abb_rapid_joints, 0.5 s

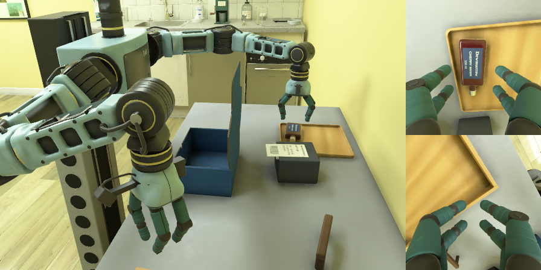R joints 130 104 -111 105 85 -110 -139, 333 -530 168, 0 0 -100, -77 64 0, 20, tips 19 -18 131, 19 18 131, -19 18 131, -19 -18 131. L joints 90 31 -94 61 92 -87 -155, 596 225 81, -1 0 -100, 100 -9 -1, 66, tips 18 41 131, 19 -41 131, -19 -41 131, -19 41 131. Torso joints 633. Base. Camera 492 -935 549, -18 88 -43, 98 18 -3
T_ROB_R: MoveAbsJ [130.2,104.3,-110.7,104.9,85.5,-110.2,-138.6], vmax, fine, tool0;
T_ROB_R: g_MoveTo 19.9;
T_ROB_R: Set_thumb [18.6,-18.1,131.1];
T_ROB_R: Set_index [18.6,18.0,131.1];
T_ROB_R: Set_middle [-18.6,18.0,131.1];
T_ROB_R: Set_ring [-18.6,-18.0,131.1];
T_ROB_L: MoveAbsJ [90.2,31.1,-94.5,61.3,92.5,-86.6,-155.1], vmax, fine, tool0;
T_ROB_L: g_MoveTo 66.2;
T_ROB_L: Set_thumb [18.4,41.0,130.7];
T_ROB_L: Set_index [18.6,-41.4,131.3];
T_ROB_L: Set_middle [-18.6,-41.2,130.9];
T_ROB_L: Set_ring [-18.6,41.1,131.0];
Set_torso [633.5];
Set_base [0.0,0.0,0.0];

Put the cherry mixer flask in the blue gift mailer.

T_ROB_R: MoveAbsJ [130.2,104.1,-110.8,104.8,85.5,-110.1,-138.6], vmax, fine, tool0;
T_ROB_R: Set_thumb [18.6,-17.4,131.2];
T_ROB_R: Set_index [18.6,18.2,131.4];
T_ROB_R: Set_middle [-18.6,18.2,131.4];
T_ROB_R: Set_ring [-18.6,-18.2,131.4];
T_ROB_L: MoveAbsJ [83.7,29.8,-94.8,57.8,89.7,-80.6,-156.9], vmax, fine, tool0;
T_ROB_L: g_MoveTo 66.7;
T_ROB_L: Set_thumb [18.3,41.5,130.6];
T_ROB_L: Set_index [18.6,-41.6,131.3];
T_ROB_L: Set_middle [-18.6,-42.1,130.8];
T_ROB_L: Set_ring [-18.6,41.7,131.0];
